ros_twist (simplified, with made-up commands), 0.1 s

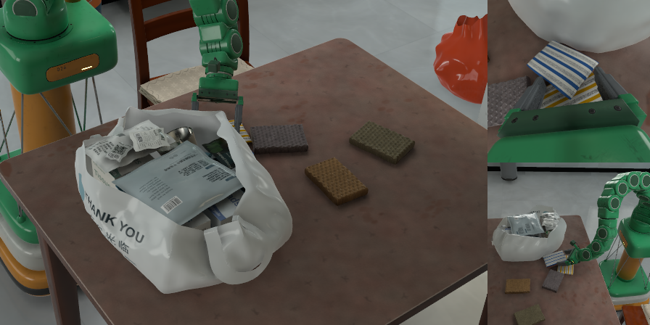R 631 202 48, 61 -46 -64, -56 -83 7, 94. Camera 1959 -665 1232, -63 45 -63, 56 82 3

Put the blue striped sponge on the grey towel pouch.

twist: {linear: {x: 0.001, y: 0.000, z: -0.004}, angular: {x: 0.00, y: 0.00, z: 0.00}}
gripper: {position: 0.056}
